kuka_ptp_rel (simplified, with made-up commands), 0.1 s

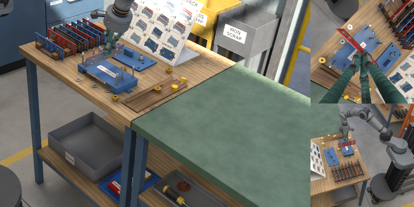R joints 44 1 51 75 -9 80 -74, 496 -338 984, 0 31 -95, 0 95 31, 9. Torso joints 844. Base. Camera -554 -1477 1812, 64 52 -57, 68 -73 10

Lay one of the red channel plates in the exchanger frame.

PTP_REL {A1 -0.74, A2 0.97, A3 -0.46, A4 0.17, A5 -0.26, A6 0.40, A7 -0.26}
GRIP(0.4)
SET_torso({t1 -10.2})
